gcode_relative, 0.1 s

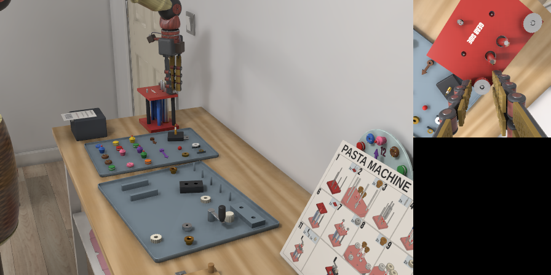R 819 102 163, 0 0 -100, 88 47 0, 31. Base. Camera -209 -1566 745, 54 76 -37, 81 -58 -1

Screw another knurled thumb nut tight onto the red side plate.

G91 G1 X-0.1 Y-0.3 Z-0.1 A0.0 B0.0 C6.2 S31.3
